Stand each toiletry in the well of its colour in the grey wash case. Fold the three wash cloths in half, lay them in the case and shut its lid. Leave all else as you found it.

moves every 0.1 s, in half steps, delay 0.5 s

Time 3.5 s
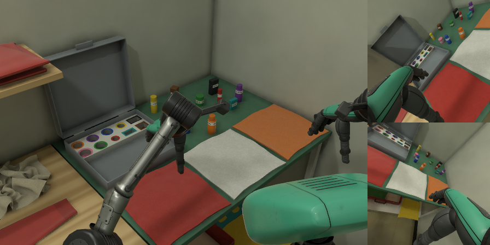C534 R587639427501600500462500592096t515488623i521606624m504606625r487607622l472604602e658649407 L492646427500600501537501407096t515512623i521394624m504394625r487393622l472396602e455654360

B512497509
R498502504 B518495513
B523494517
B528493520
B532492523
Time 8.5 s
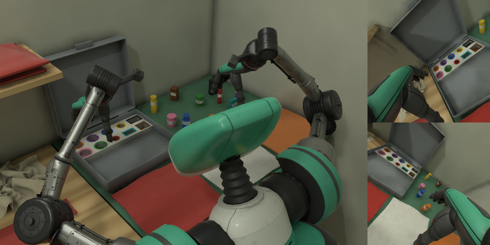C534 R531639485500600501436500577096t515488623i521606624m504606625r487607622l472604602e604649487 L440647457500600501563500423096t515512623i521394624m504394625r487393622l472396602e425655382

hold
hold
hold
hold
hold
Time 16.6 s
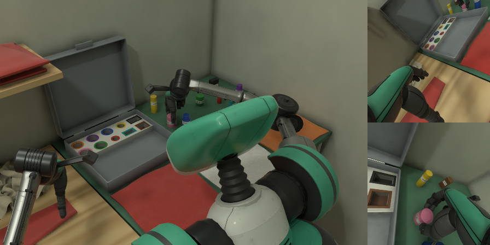C534 R488688534500600500480500598035t515521624i524570626m506572625r490540566l478539560e576660496 L424665411500600500528500404096t515512623i521394624m504394625r487393622l472396602e427660315

Rt501507499i499494499m500498499r500500499l501500499
Rt501512498i499492498m500497498r500500497l501500497
Rt500509499i499495499m500499499
Rt500510499i499495499m500497499r500500497l501500497
Rt501511498i499494498m500496498r500500497l501500497
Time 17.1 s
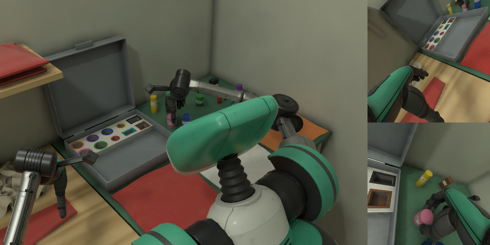C534 R488688534500600500480500598032t515519625i524567626m506565626r490540566l478539560e576660496 L424665411500600500528500404096t515512623i521394624m504394625r487393622l472396602e427660315

Rt501512498r500500497
Rr500500497l500500498
R500494500r500500497l500500498
R500486500t501513497i499493498m499495498l500500498
R501466498r500501498l500501498
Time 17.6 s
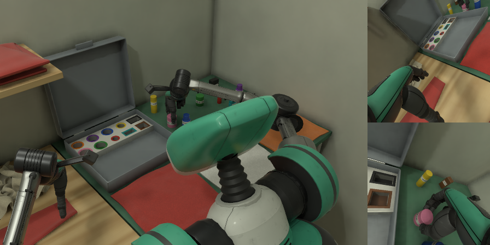C534 R488688534500600500480500598029t515520625i524565626m507565626r490540563l479539557e576660496 L424665411500600500528500404096t515512623i521394624m504394625r487393622l472396602e427660315

R501444498
R486434491500496500500l500501499
R461438479500492500500r499501499l500501499
R437456466500486500500t502514497i499492498
R423478457500484500500r500501499l500501499
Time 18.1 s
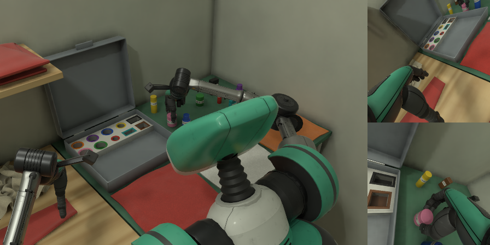C534 R488686534500600500480500598029t515521624i524565625m506565625r490539558l479539553e575659496 L424665411500600500528500404096t515512623i521394624m504394625r487393622l472396602e427660315

R416494454498482499500m500494498r500502499l500501499
R415500451497484501500
R418502448499484502500t501515497
R420502445500482500500i499491498
R421502443500480500500
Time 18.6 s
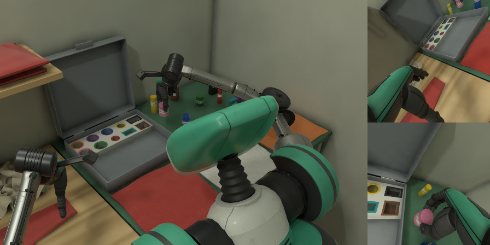C534 R479673529500600500473500596029t515521624i524565625m506565625r490541557l478541552e567653495 L424665411500600500528500404096t515512623i521394624m504394625r487393622l472396602e427660315

R422504441502482501500
R423504442501484503500
R423502442499484502500
R422502441500484500500
R422504439500482500500
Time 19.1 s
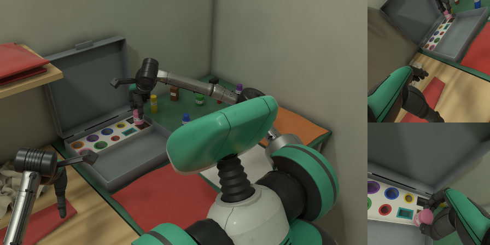C534 R457673516501600499458502591028t514521624i524565626m506565625r490543556l478542551e550651491 L424665411500600500528500404096t515512623i521394624m504394625r487393622l472396602e427660315

R422504439501482503500
R424502440501484503500
R431506445499486502500e448484440
R441514452500486500500e456486444
R459520470e472492460
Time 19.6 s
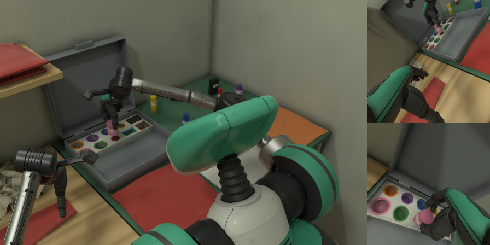C534 R436674501502600499445502584028t514521624i524565626m506565625r490543556l478542551e534650482 L424665411500600500528500404096t515512623i521394624m504394625r487393622l472396602e427660315

R478524485501496503500
R493516497
Rt503515497
hold
hold
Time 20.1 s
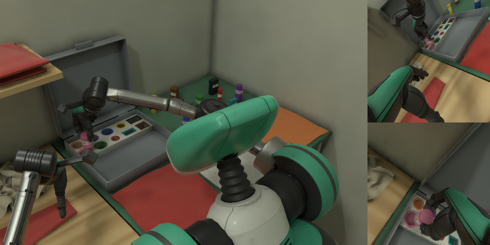C534 R419677487502600499434502575028t514521624i524565626m506565625r490543556l478542551e519647467 L424665411500600500528500404096t515512623i521394624m504394625r487393622l472396602e427659315

hold
R503502499501500503500
R505504498501500507500
R505504498
R504502497
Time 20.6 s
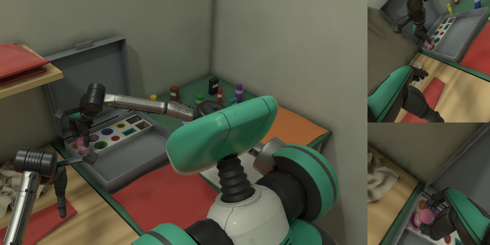C534 R417680486501600499433501575028t515521624i524565626m506565625r490543556l478542551e517648466 L424665411500600500528500404096t515512623i521394624m504394625r487393622l472396602e427660315

R501504498
R501506498
R502510501
R500512500
R501514498
